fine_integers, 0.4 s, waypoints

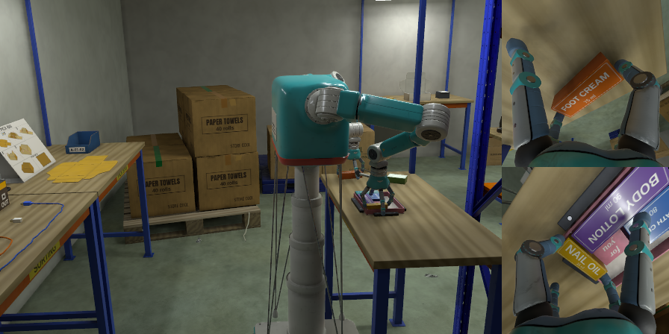R 255 -112 39, 3 13 -99, 100 0 4, 75, tips 0 -46 123, 83 0 119, 0 42 123, -76 0 122. L 269 368 30, -2 14 -99, -99 -15 0, 107, tips 0 60 123, 92 0 112, 0 -60 123, -97 0 108. Base. Camera -270 -1764 660, 3 96 -27, 100 -4 -3
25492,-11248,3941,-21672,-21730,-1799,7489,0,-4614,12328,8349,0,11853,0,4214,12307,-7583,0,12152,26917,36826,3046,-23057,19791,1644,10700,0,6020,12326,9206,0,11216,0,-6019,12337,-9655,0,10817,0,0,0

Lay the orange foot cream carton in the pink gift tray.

25492,-11248,3541,-21672,-21729,-1801,7886,0,-4844,12325,8453,0,11815,0,4479,12310,-7547,0,12168,26917,36826,3446,-23112,19775,1494,8805,0,4862,12356,8786,0,11532,0,-4225,12360,-8655,0,11598,0,0,-2
